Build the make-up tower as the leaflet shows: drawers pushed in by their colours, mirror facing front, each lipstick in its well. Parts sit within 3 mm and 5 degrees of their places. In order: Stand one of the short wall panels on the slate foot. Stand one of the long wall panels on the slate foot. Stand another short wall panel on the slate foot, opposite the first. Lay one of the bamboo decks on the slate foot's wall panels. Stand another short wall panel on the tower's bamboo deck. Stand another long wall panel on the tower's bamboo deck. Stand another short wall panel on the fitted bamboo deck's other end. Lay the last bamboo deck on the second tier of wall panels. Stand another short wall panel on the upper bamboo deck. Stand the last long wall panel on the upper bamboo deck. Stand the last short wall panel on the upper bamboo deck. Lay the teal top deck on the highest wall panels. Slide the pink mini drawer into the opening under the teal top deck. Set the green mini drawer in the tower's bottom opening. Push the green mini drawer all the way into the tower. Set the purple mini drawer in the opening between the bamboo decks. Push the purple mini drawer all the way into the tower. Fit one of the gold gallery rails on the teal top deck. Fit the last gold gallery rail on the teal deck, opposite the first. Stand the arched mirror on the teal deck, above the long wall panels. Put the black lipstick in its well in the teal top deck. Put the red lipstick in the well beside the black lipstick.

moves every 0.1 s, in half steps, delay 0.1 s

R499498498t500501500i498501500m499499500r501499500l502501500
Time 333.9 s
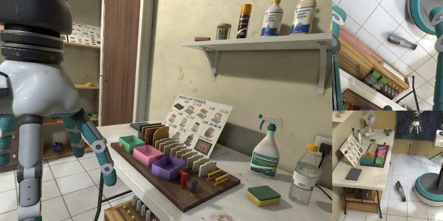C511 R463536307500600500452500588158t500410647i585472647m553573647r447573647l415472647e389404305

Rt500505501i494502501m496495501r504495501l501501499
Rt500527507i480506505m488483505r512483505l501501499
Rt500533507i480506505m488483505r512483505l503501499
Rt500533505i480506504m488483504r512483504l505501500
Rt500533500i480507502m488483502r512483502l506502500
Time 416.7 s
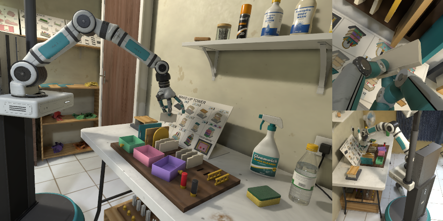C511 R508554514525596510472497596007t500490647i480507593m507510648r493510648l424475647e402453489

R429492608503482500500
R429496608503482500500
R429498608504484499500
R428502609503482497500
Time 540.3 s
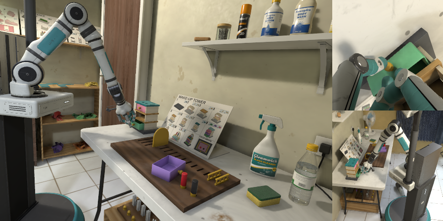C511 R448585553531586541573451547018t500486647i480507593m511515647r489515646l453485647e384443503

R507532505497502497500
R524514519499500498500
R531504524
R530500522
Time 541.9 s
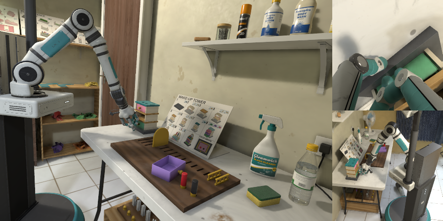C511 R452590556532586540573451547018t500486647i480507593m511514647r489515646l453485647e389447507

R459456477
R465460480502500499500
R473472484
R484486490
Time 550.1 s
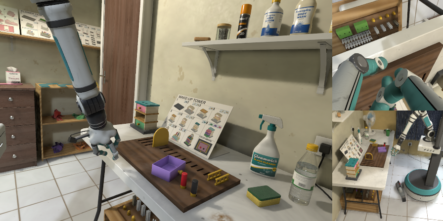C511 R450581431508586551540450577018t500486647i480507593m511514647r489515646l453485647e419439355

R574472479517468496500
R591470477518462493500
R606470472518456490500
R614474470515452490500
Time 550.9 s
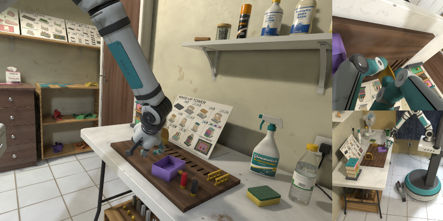C511 R489571422480574564484433573018t500486647i480507593m511514647r489515646l453485647e445447347

R598508476490440482500
R588516480487442482500
R571522484485450486500
R553526488485458489500
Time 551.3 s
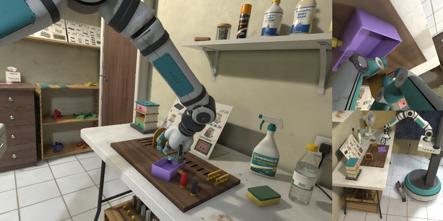C511 R511573417464581546445442560018t500486647i480507593m511514647r489515646l453485647e460462350

R534526494487470490500
R520524496490480495500
R509514498495490497500
hold
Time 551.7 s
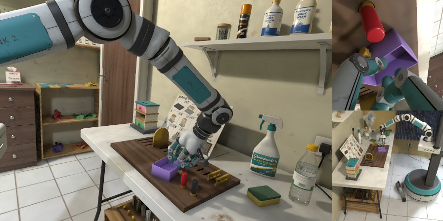C511 R519579415460587528429451550018t500486647i480507593m511514647r489515646l453485647e466475354

hold
hold
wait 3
R496498498
hold
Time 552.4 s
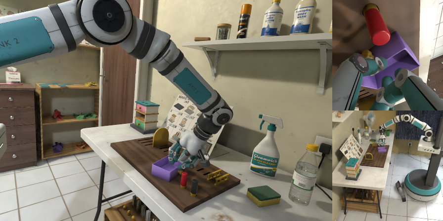C511 R520580415460588527428452549018t500486647i480507593m511514647r489515646l453485647e466475355

R499498498
hold
hold
R499508498
R499518498
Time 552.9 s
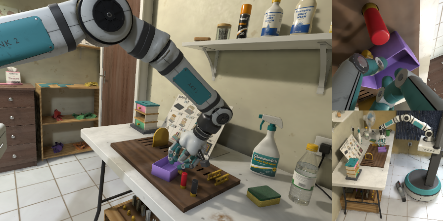C511 R520580415460588527428452549018t500486647i480507593m511514647r489515646l453485647e466475355

R499522498
R500522497
R500520497
R500516497
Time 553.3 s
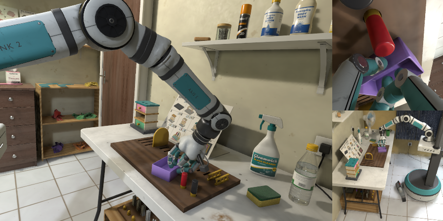C511 R519585415460588527428452549018t500486647i480507593m511514647r489515646l453485647e467478356

R499510498
R499504498
R499500498
hold
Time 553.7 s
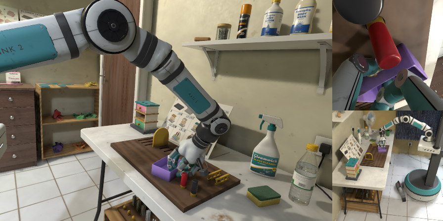C511 R520588415460588527428452549018t500486647i480507593m511514647r489515646l453485647e468479356

hold
Rt500515494m494492499r505493499
hold
Rm493492498r506492499
Rt500510495m492490495r506491497
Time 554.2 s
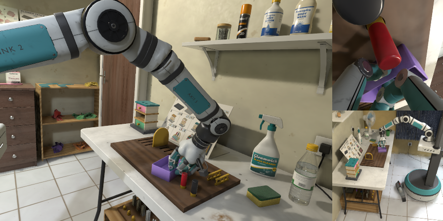C511 R520588415460588527428452549006t500495644i480507593m508511648r492511647l453485647e468480356

Rt500513492m491488492r506490496
Rt500516490r507489494
Rt500518488
Rt500520486m493488493
Rt500520485
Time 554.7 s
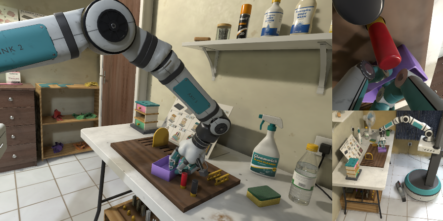C511 R520588415460588527428452549003t500498644i480507593m506511648r493511648l453485647e468479356

hold
hold
R496486501
R491474508503498500500
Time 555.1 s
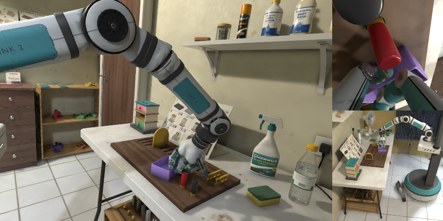C511 R519588415460588527428452549003t500499643i480507593m507512648r494512649l453485647e468479356

R478468524502494499500
R467468539502490499500
R470462536503490497500
R483458517503496497500
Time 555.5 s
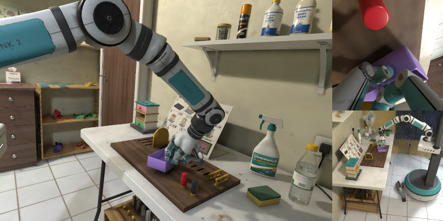C511 R514581421460588526425452545003t500500643i480507593m506512649r493512649l453485647e465476358

R506458489502502496500
R522462465502506496500
R529468457503508497500
R526474462503508500500
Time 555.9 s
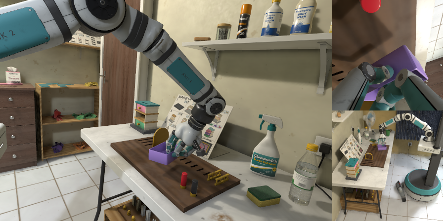C511 R517573418463589528424454546003t500500643i480507593m506512649r493512649l453485647e462470356

R513486478500506500500
hold
R499498498
hold
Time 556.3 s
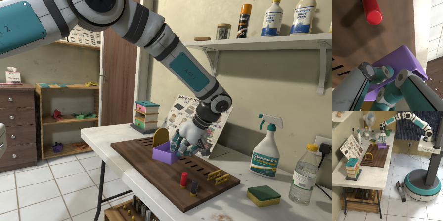C511 R519571415464589530426454548003t500500643i480507593m506512649r493512649l453485647e462468353

hold
B496504500
B489510499
B481517498
B473523498
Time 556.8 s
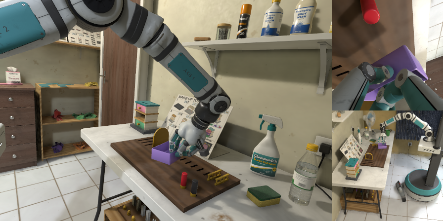C511 R518571415464588530426454548003t500500643i480507593m506512649r493512649l453485647e460468353

R497496500 B467529498
B462533498
B458537498
B456539497
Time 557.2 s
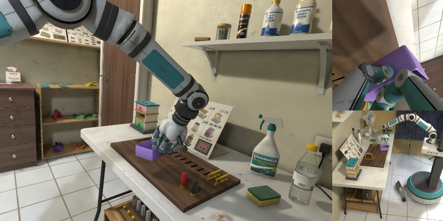C511 R500571418464589530426454549003t500500643i480507593m506512649r493512649l453485647e442468357

B455540497
B455540497
B457538497
B461535497
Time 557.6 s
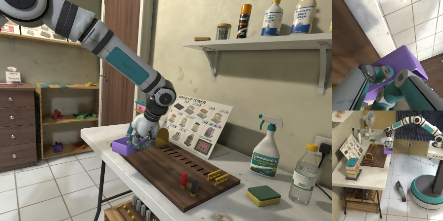C511 R476571423465589530426454549003t500500643i480507593m506512649r493512649l453485647e418468362

B465530498
B471525498
B478520499
B485513499
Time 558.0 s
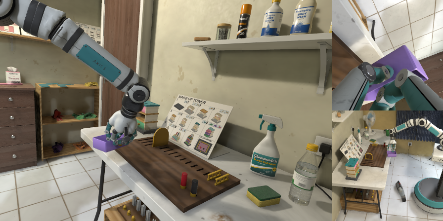C511 R456571427465589530427454550003t500500643i480507593m506512649r493512649l453485647e398468367

B493506499
B501506500
B507515501
B512528502
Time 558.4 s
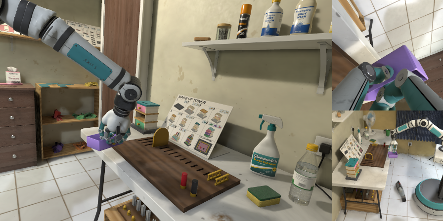C511 R452571429465589531427454550003t500500643i480507593m506512649r493512649l453485647e393468369

B517540503
B520549503
B522554503
B523557504
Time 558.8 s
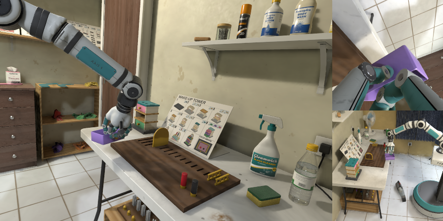C511 R450571447465588530427454550003t500500643i480507593m506512649r493512649l453485647e391468387

B523556504
B522551503
B519544503
B514534503
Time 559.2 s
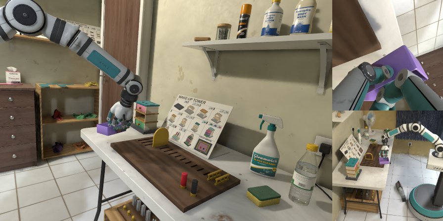C511 R446571475464589529426454549003t500500643i480507593m506512649r493512649l453485647e389468413

B509522502
B504510501
R500496494503500500500
hold
